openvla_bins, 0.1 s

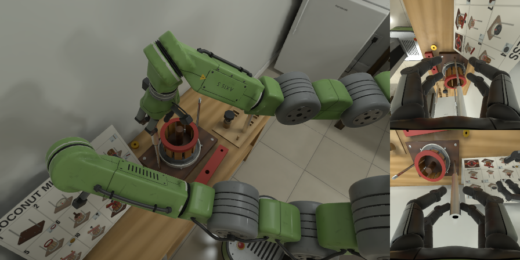R -106 -28 652, -24 39 89, -62 64 -45, 29, tips 18 -23 147, 18 23 146, -18 15 145, -18 -15 145. L -201 133 656, 3 29 96, -79 -58 20, 50, tips 19 33 147, 18 -33 146, -18 -32 147, -18 33 146. Base. Camera 928, 5 -54 -84

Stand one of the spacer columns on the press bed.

128 131 134 128 128 128 59 128 128 128 128 128 128 128 128 128 128 128 128 128 128 128 128 128 128 101 128 128 128 128 128 128 128 128 128 128 128 128 128 128 128
